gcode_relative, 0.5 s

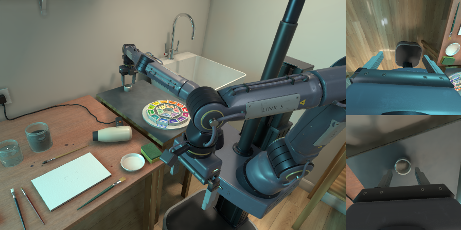R 87 -842 58, 0 -7 -100, -100 4 0, 62. L 427 126 279, 0 0 -100, 0 -100 0, 110. Base. Camera 715 363 720, -55 -63 -55, -79 60 10

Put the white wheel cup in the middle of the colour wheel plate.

T1 G91 G1 X1.1 Y-4.6 Z-2.6 A-0.2 B0.3 C0.8 S62.5
